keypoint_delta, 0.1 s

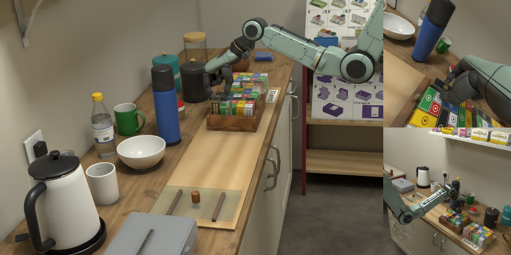R 33 663 1664, -5 100 1, -96 -5 28, 12, tips 19 34 149, 20 76 151, 9 54 76, -14 52 68. Camera 776, -4 42 91, 100 9 0

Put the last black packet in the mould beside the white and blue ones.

R500500500t500500500i500500500m500500501r500499500
